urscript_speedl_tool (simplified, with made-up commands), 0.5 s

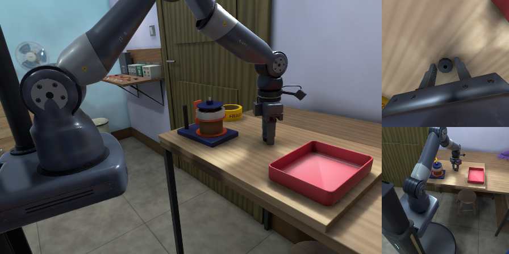R 217 301 682, 0 100 0, -2 0 -100, 44. Base. Camera 1134, -3 34 94, 100 8 0

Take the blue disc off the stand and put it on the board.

speedl(in_tool([-0.019, -0.006, -0.163, 0.00, 0.01, 0.00]), a=5)
rq_move(168)
set_base([0.000, 0.000, 0.000])
